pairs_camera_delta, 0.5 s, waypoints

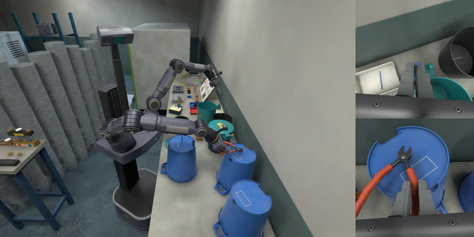R 270 170 918, 72 55 42, 5 56 -83, 11. L 372 -237 1520, 52 82 21, -43 47 -77, 3. Base. Camera 908, 0 -84 -54

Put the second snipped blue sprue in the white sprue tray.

R: position x=-43 y=-13 z=-16 rotation rx=+9.8 ry=+6.3 rz=-14.7 grip=-11 | L: position x=+7 y=-10 z=+108 rotation rx=+1.7 ry=-9.5 rz=-3.2 grip=-3 | base forward=+0 left=+0 turn_left=+0.0
